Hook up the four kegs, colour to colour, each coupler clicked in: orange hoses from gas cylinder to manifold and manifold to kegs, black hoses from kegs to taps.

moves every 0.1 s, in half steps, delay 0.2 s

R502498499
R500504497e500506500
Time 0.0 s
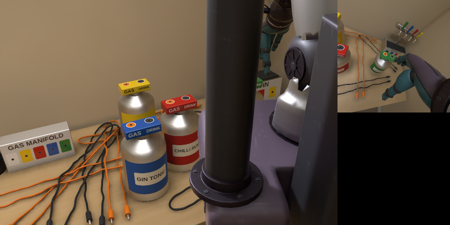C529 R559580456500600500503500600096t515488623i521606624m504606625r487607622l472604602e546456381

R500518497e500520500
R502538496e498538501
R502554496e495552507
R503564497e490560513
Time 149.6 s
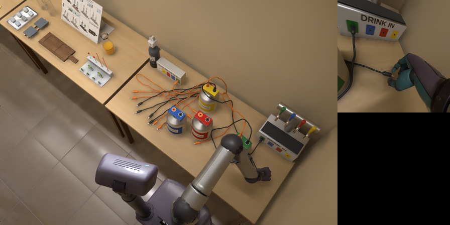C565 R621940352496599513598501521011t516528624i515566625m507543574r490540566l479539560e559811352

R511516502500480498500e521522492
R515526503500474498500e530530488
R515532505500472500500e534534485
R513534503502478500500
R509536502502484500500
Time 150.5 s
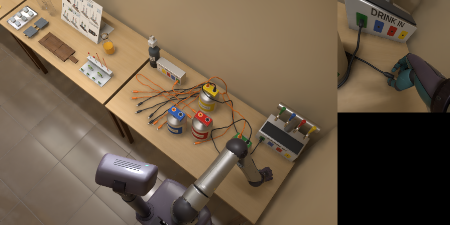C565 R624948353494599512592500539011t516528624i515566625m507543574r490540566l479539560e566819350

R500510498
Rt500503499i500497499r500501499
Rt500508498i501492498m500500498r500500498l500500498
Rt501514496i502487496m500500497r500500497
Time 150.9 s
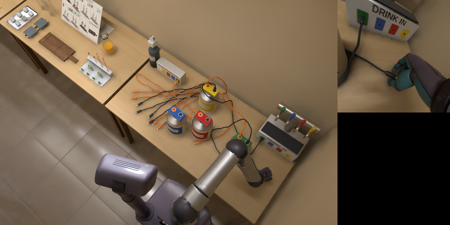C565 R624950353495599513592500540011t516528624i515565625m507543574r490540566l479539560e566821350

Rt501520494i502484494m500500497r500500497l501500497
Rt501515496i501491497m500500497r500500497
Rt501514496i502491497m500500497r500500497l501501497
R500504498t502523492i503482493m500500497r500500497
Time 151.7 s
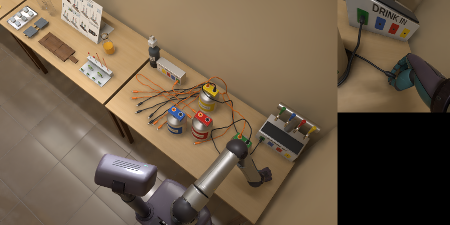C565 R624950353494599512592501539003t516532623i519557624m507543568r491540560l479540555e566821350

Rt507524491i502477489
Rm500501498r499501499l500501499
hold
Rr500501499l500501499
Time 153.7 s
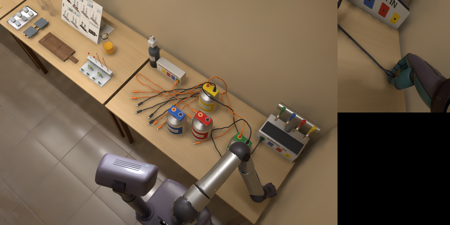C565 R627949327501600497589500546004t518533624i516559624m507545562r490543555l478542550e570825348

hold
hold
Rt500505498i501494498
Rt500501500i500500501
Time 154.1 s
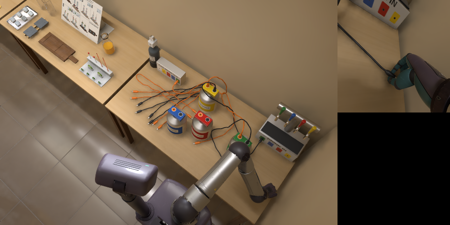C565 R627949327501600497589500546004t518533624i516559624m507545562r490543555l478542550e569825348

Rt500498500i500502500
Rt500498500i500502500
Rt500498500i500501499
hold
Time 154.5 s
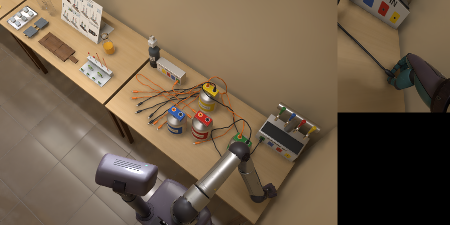C565 R627950327501600497589500546006t518532624i516561625m507545562r490543555l478542550e569825348

R498494500498500498500
R496486503493500495500t499499500i500502500m500499505r500497503l501498502
R495478505486500491500t498498500i499502501m500499504r500498506l501498505
R494472509475502487500i499503501m499499508r500499505l500499504
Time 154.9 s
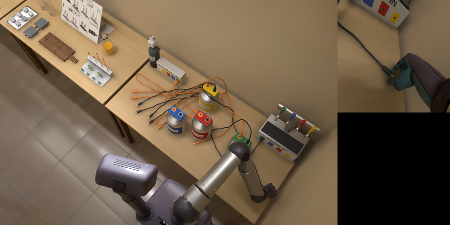C565 R627949327502600496589500546008t518530624i516562624m507545563r490543555l478542550e569825348

R494470511465502481500m499500505r500500507l500499506
R492470512456504476500
R492474512449504472500m500500502r500499504l501499504
R492480512445506470500t499500500m500500502r500500502
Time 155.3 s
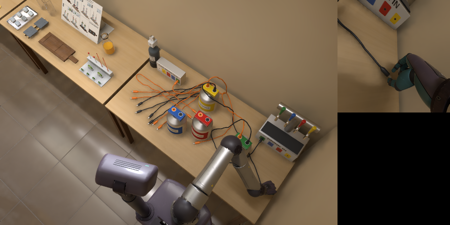C565 R627945328511597479589500545011t516529624i515565625m506544570r490540564l478539557e556826360

R494486511445504470500m500500502
R496494509447504470500m500500502
R495500507452504473500m500500502
R497502505458504476500m500500502
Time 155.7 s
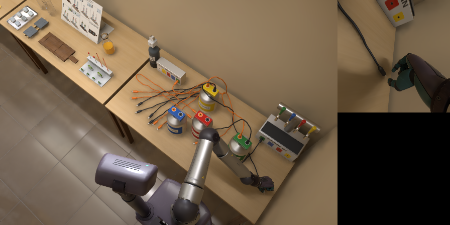C565 R626942328523586454590499543011t515529624i515565625m506544572r490540566l479539559e538836370

R499502504470502482500
R500500500481502488500
R500500500
hold
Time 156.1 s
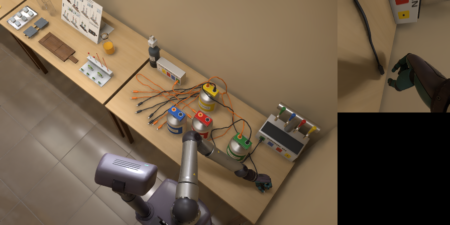C565 R626941329531570436591497542011t515529624i515565625m506543574r490540566l479539559e518855374

hold
hold
hold
hold
hold
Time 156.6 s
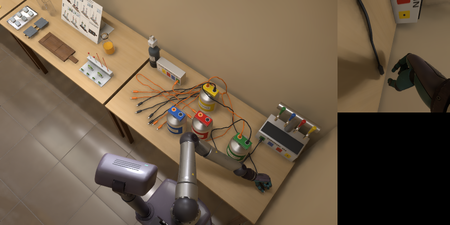C565 R626941329532568434591497541011t515529624i515565625m506543574r490540566l479539559e514858374

R501500496
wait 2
R498506502500498502500
R497510507502496502500
R496518511
R494520511502496502500
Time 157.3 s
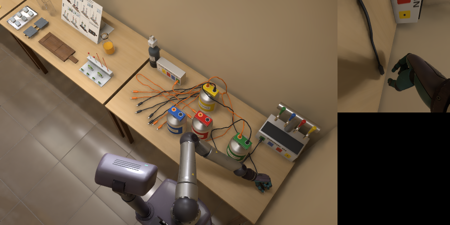C565 R626942329532568434591497542011t515529624i515565625m506543574r490540566l479539559e515859374

R494524511502496502500
R495524507
R499524504
R500524500
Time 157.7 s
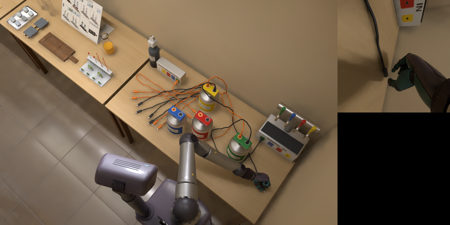C565 R625945331533569436590497544011t515529624i515565625m506543574r490540566l479539559e514860373

R500522500
R500518498
R500514498
R500510498
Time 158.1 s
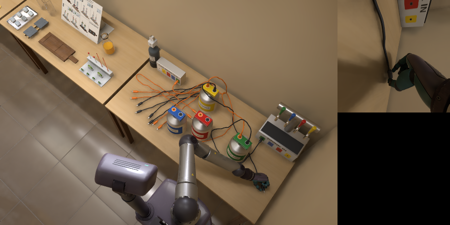C565 R625949332533569436590497544011t515529624i515565625m506543574r490540566l479539559e513864372

R500506498
hold
Rt502500501
hold
Rt503499501
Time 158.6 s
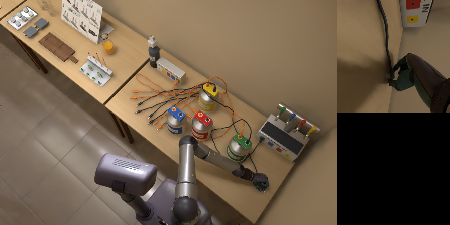C565 R625950332533569436590497544010t513529624i515565625m506543574r490540566l479539559e513866372

hold
Rt503506500i501495500
Rt502506500
R501502496i501494500
Rt502506500i501493500
R499502496t502506500i501492500
Rt502502500i501495499
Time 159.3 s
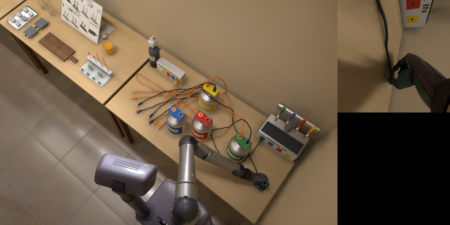C565 R625950332534569436590497544006t513533625i515564626m506544574r490540566l479539559e513866372

Rt502512496i502485495m500500499r500500499l500501499
Rt504523490i505475489m500500497r500500497l500500498
Rt505530486i506469485l501500497
Rm500500497r500500497l501500497
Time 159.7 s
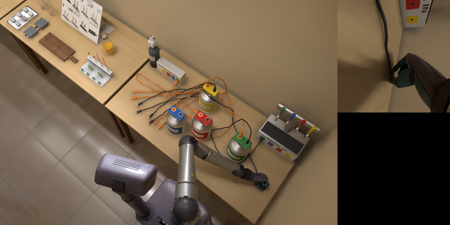C565 R625950332534569436590497544003t514535625i515561626m506544574r490540565l479539559e513866372

Rt504529487i505468485m500500497r500500497
Rm500500497l500500498
Rm500500497r500500497l500500498
hold
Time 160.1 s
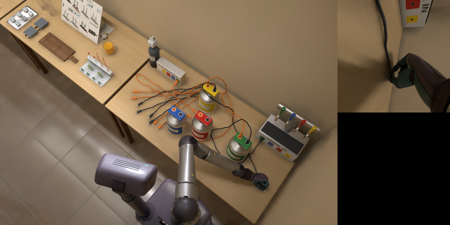C565 R625950332534569436590497544001t514536624i516561626m506544571r490540562l479539556e513866372

R499500496t505529487m500500497r500500497l500501498
R500478498
R502450500500498502500
R507410507499488504500t505526489i505472487m500500497r499501498l500501499
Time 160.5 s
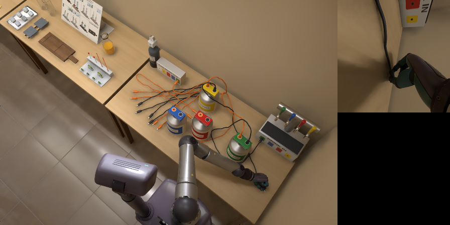C565 R625950332534569436590497544001t514536624i516560626m506544567r491540558l479540553e513866372

R515384511496478509500t504518493i503480492l500501498
R520374518491462516500t503514495i502484494
R525378523486448521500m500501498r500502499l500501499e557330499
R528392527481436524500e568340482
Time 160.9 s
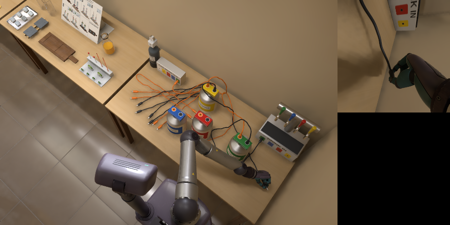C565 R627936333536570438586500551002t514535624i517560626m507544564r490541556l478541551e515854374

R529406531479430525500t504518494i503482494e569354469
R531422532476428523500t504521492i504479492e566374464
R531436532474428522500t503524491i504476490
R534450534471426518500t503527489i504473488
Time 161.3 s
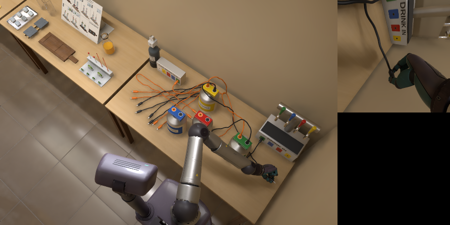C565 R632919339548569445563517576003t515535624i516560626m507545562r490543556l478542551e525828373

R534462534468426515500t504529488i503470486
R534474536467424511500t506529487i501469484
R534486536467426509500
R534498536466426505500i506469485e531516494
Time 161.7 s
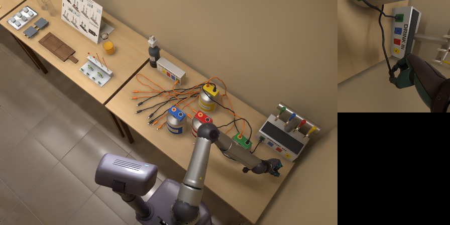C565 R637911345561566456525536590001t513536624i516560626m507545562r490543556l478542551e534813367

R534508536465426501500e529536500
R534520536465426497500
R534530536466426493500
R536544537467426490500
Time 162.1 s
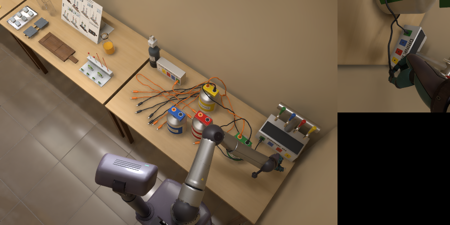C565 R644911352575560473487554583002t515536624i516560626m507545562r490543556l478542551e540814365

R537558539469426486500
R539578541472428483500t503523491i504476490
R539596543476434482500t502515495i503485495r500501499
R537604539483448485500t501515495e537606492
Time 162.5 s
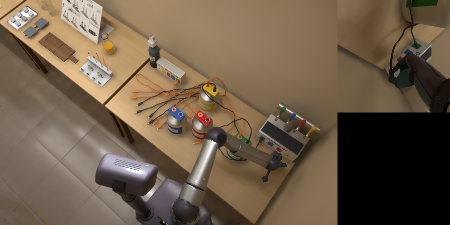C565 R650918359585553495461569560002t516536624i516560626m507545562r490543556l478542551e544823366

R532602536490464490500t502518494i499481493r500501500
R524586530494480493500t502521492i501478491
R519568523t503524491i503475490
R511542514t503526489i505473488
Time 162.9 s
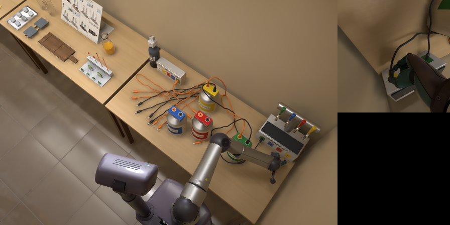C565 R656934367587547515452578541002t515535625i516560626m507545562r490543555l478542551e550839365

Rt503529487i506470486
Rt502521492i503477491
Rt501514495i501484494
hold
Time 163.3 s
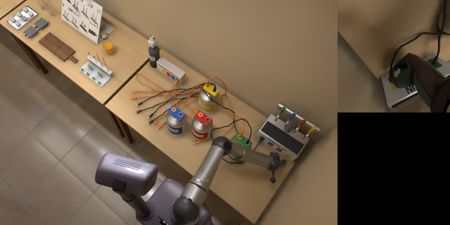C565 R658941370587546517452578539002t516536624i516560626m507545562r490544556l478542551e553847363

Rt503514495i497483493
Ri502484494
hold
hold
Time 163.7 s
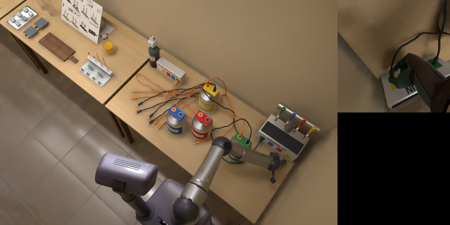C565 R658941370587546517452578539003t515535625i515560626m507545562r490544556l478542551e553847363

hold
hold
hold
hold
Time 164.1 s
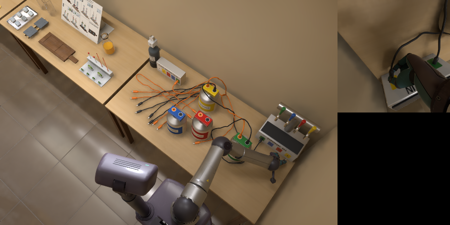C565 R658941370587546517452578539003t516535625i517560626m507545562r490544556l478542551e553847363

hold
R500498498500498500500t500516495
R502496502500494500500
R505492505498490500500
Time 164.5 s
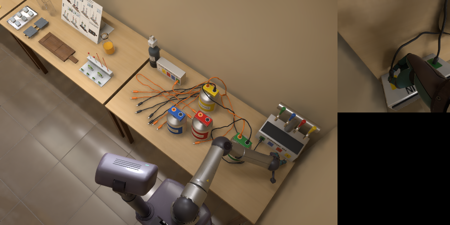C565 R658941370587546517452578539003t516535625i517560626m507545562r490544556l478542551e553847363

R506492507498486502500
R506490507498486502500
R507492507500488500500
R508494509500490500500
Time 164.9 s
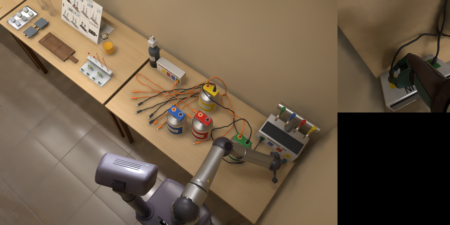C565 R659940371586546521449578536003t516535625i517560626m507545562r490544556l478542551e554847362

R508496509
R508498509
R510498510
R510498510
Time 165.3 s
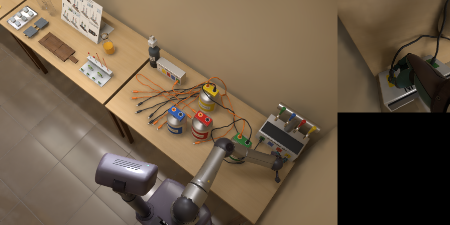C565 R660940372585546525447578533003t516535625i517560626m507545562r490544556l478542551e556847361

R512498508
R510496508
R510494510
R511494512t501518493i502480492
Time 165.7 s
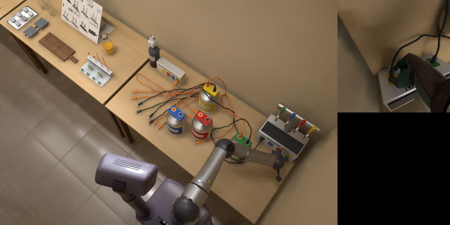C565 R662940374585547525447578533002t515535625i517561626m507545562r490544556l478542551e557848360

R513494514t502521492i503477491
R513494514t502524490i504474489
R513494516t502526489i504471487
R511496516t502528487i502468484
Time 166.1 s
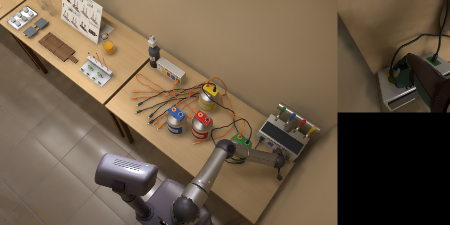C565 R663939375585547525447578533002t516536624i519561626m507545562r490544556l478542551e558848360

R511494516t502529486i506467484
R509494513
hold
hold
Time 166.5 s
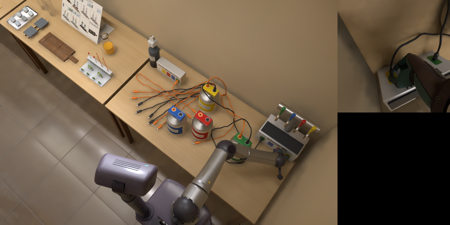C565 R664940376585547525447578533001t517537624i516561626m507545562r490544556l478542551e558849359

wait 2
R506494509t500515495i503482494
R503494505t499500500i500499500
R500494502t500498500i500502500
R498496498t499496500i499504500
R493496495t498492500i499504499m500500502r500499502l500499501
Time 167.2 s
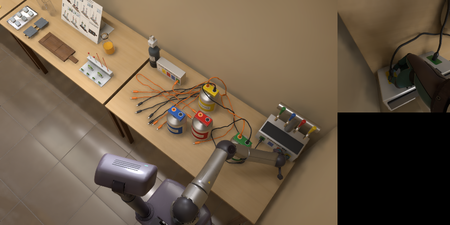C565 R664939376585547525447578533002t518537624i516563627m507545562r490544556l478542551e558849359

R488494492t497491501i499503499m500499507r500498506l501497503
R474478485t496491500i499500499m500499505r500498504l501498505
R459460478t498496501i500499500m500499508r500498506
R444428465t499500500r500499505l500500502
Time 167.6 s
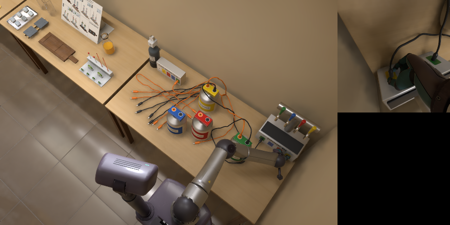C565 R663938376585546525447578533013t516528624i515567626m507544567r490542560l479539554e557847360

R433402452m500500505r500499505l500500503
R433380440r500500502e437406529
R435366432t500501500m500500502r500500501l500500503
R440358427
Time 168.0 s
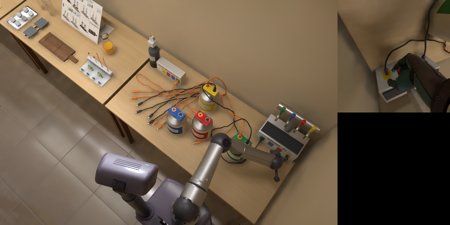C565 R654927370585546526447578533012t515527624i515566626m507543572r490540565l479539557e551839364

R444354424
R447354423
R449354421
R451352422e455402479
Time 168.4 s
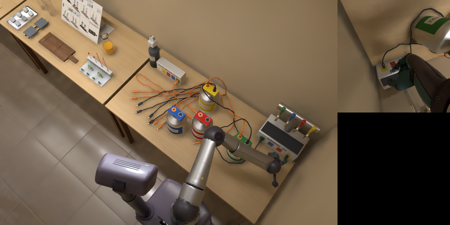C565 R645905359585546526447578533011t515528624i515566626m507543574r490540566l478539559e542822366

R451352420e452408475
R453352420e451412471
R453352420e452412467
R453352420e452416463
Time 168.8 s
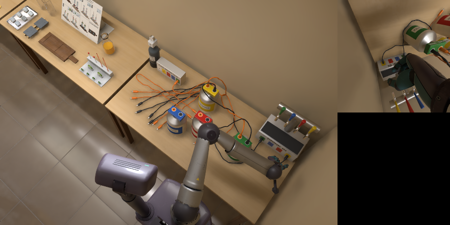C565 R636881347585546526447578533011t515528624i515566626m507543574r490540566l478539559e534805363

R451352420
R449354421
R449356423
R453368428
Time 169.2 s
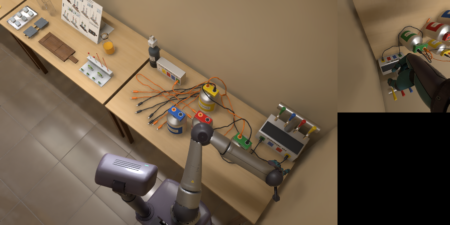C565 R628858335585546526447578533011t515528624i515566626m507543574r490540566l478539559e526791358

R459382437e463458469
R467406448
R474428461
R483456475
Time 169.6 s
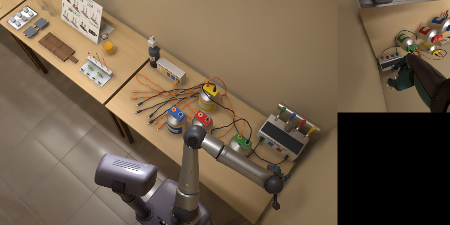C565 R620835324585546526447578533011t515528624i515566626m507543574r490540566l478539559e517779350

hold
hold
hold
hold
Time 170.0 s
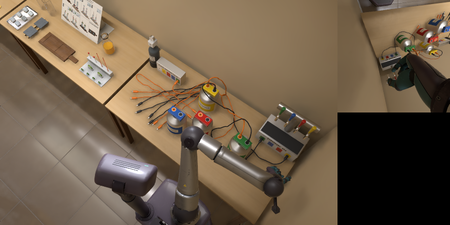C565 R618830321585546525447578533011t515528624i515566626m507543574r490540566l478539559e516778349

hold
B500504500
B502511500
R498498498 B503520500
B505528500
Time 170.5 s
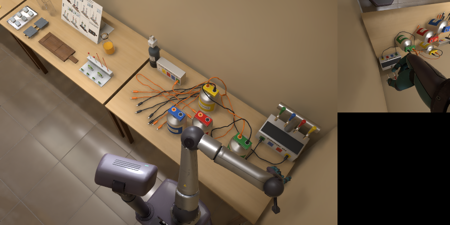C565 R618830321585547525447578533011t515528624i515566626m507543574r490540566l478539559e515778349

B506535500
B507542500
B508548500
B510554500
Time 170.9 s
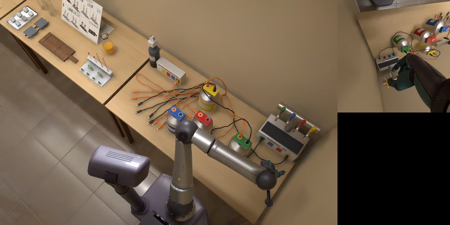C565 R611830329585547525447578533011t515528624i515566626m507543574r490540566l478539559e508778357

B511559500
B511564500
B511568500
B512570500
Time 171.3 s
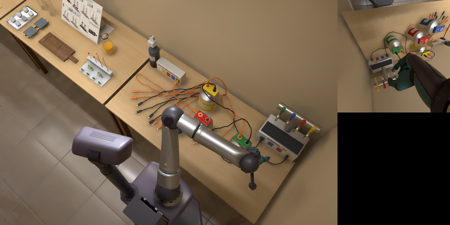C565 R596830346585547525447578533011t515528624i515566626m507543574r490540566l478539559e493778374

B513572500
B513572499
B512572499
B512571500
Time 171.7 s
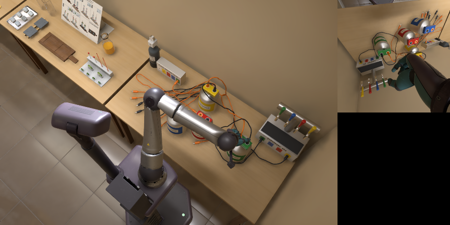C565 R576830369585546525447578533011t515528624i515566626m507543574r490540566l478539559e474778397

B512570500
B512567500
B511563500
B510558500
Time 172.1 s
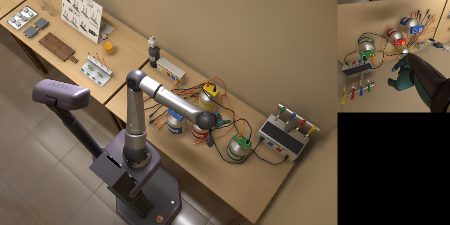C565 R556830392585546525447578533011t515528624i515566626m507543574r490540566l478539559e454778420

B509553500
B508547500
B507540500
B506533500
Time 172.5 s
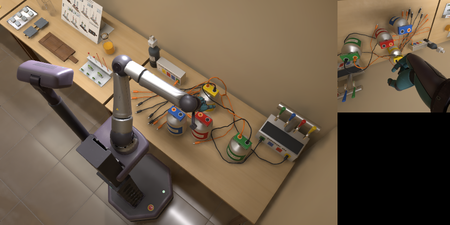C565 R540830411585546525447578533011t515528624i515566626m507543574r490540566l478539559e437778439

B504525500
B503517500
B502509500
hold
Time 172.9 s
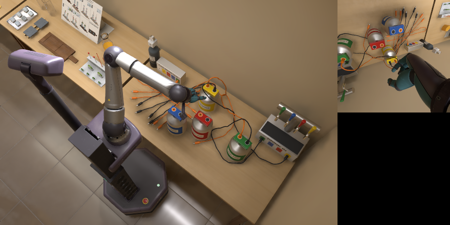C565 R529830423585546525447578533011t515528624i515566626m507543574r490540566l478539559e427778451

B500501500
B500502500
B500503500
B500504500
